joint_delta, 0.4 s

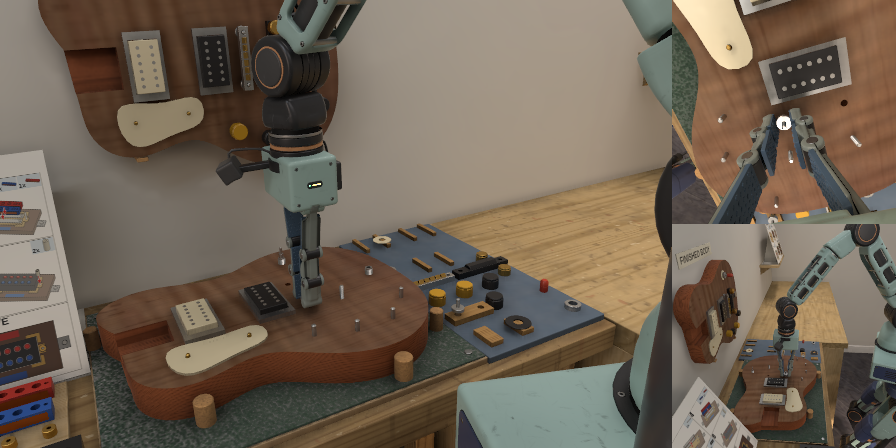R joints -21 30 14 110 -11 41 -67, 421 252 84, 1 1 -100, 95 32 1, 16. Torso joints 392. Base. Camera -209 281 412, 93 -11 -36, -13 -99 -5

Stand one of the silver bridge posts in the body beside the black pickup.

R497511497502496487504494 B500500500
